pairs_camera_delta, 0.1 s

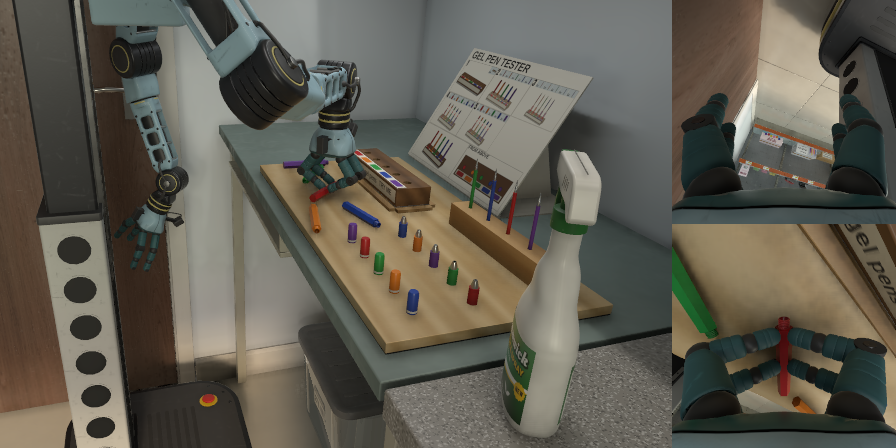R -10 -62 1135, -5 92 39, 89 22 -41, 5, tips 19 -10 108, 19 11 108, -19 10 108, -19 -11 108. L -530 67 1494, -54 80 25, 54 57 -62, 112, tips 19 66 131, 19 -66 131, -19 -66 131, -19 66 131. Base. Camera 1323, 5 -92 -40

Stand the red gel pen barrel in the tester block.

R: position x=+5 y=-23 z=-3 rotation rx=+6.0 ry=+1.7 rz=-1.4 grip=-5 thumb thumb_x=+0 thumb_y=+5 thumb_z=-3 index index_x=+0 index_y=-8 index_z=-5 middle middle_x=+0 middle_y=-8 middle_z=-5 ring ring_x=+0 ring_y=+8 ring_z=-5 | L: position x=+0 y=+0 z=+0 ring ring_x=+0 ring_y=+0 ring_z=+0 | base forward=+0 left=+0 turn_left=+0.0
